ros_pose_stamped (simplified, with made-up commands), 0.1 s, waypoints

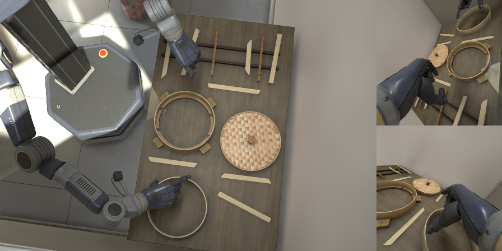R 687 -158 137, 0 51 -86, 68 64 37, 72, tips 15 -12 123, 16 105 124, 6 44 74, -10 40 67, -22 39 60. L 499 165 210, 4 7 -100, -96 29 -2, 24, tips 17 -18 107, 17 -72 108, 6 -44 74, -10 -40 66, -22 -39 60. Base. Camera 810 -209 1463, -14 17 -98, 80 60 -1
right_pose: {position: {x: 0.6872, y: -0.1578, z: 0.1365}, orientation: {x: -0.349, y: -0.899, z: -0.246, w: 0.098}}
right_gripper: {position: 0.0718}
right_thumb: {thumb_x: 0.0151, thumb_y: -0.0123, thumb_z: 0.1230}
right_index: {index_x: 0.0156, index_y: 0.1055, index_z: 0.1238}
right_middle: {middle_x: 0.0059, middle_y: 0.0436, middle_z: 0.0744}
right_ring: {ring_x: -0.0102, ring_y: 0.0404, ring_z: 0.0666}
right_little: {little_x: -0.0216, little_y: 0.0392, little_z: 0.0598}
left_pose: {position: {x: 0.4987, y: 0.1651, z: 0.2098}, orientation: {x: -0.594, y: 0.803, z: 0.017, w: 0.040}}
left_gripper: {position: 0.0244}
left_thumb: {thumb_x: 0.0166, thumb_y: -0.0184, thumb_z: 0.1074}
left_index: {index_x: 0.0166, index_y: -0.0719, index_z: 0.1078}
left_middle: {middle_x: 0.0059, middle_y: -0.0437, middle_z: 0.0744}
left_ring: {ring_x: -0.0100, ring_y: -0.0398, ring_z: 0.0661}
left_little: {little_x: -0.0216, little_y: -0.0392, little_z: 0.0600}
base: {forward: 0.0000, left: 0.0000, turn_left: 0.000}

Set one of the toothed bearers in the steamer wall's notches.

right_pose: {position: {x: 0.6870, y: -0.1576, z: 0.1367}, orientation: {x: -0.348, y: -0.900, z: -0.243, w: 0.099}}
right_gripper: {position: 0.0708}
right_thumb: {thumb_x: 0.0149, thumb_y: -0.0120, thumb_z: 0.1231}
right_index: {index_x: 0.0158, index_y: 0.1056, index_z: 0.1242}
right_middle: {middle_x: 0.0059, middle_y: 0.0436, middle_z: 0.0742}
right_ring: {ring_x: -0.0102, ring_y: 0.0405, ring_z: 0.0664}
right_little: {little_x: -0.0208, little_y: 0.0387, little_z: 0.0595}
left_pose: {position: {x: 0.5254, y: 0.1958, z: 0.1848}, orientation: {x: -0.634, y: 0.770, z: 0.037, w: 0.065}}
left_gripper: {position: 0.0115}
left_thumb: {thumb_x: 0.0176, thumb_y: -0.0294, thumb_z: 0.1064}
left_index: {index_x: 0.0176, index_y: -0.0649, index_z: 0.1078}
left_middle: {middle_x: 0.0059, middle_y: -0.0437, middle_z: 0.0742}
left_ring: {ring_x: -0.0100, ring_y: -0.0399, ring_z: 0.0659}
left_little: {little_x: -0.0210, little_y: -0.0392, little_z: 0.0608}
base: {forward: 0.0002, left: 0.0002, turn_left: 0.000}
